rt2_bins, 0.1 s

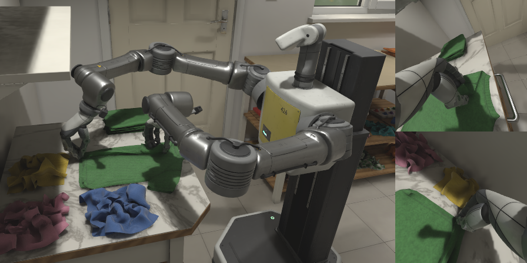R 776 -113 826, -14 -1 -99, 99 -1 -14, 0, tips 19 52 131, 19 61 136, 6 55 133, -11 53 131. L 514 -91 829, 0 0 -100, -39 92 0, 32, tips 15 -27 134, 25 -75 135, 6 -75 135, -12 -76 132. Base. Camera 742 901 1457, -30 -82 -49, -95 31 5

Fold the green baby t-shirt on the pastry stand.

0 128 128 128 128 128 128 255 128 128 128 128 128 128 128 128 128 128 128 128 128 130 127 128 128 128 160 127 131 128 128 126 128 128 126 128 128 126 128 128 128 128
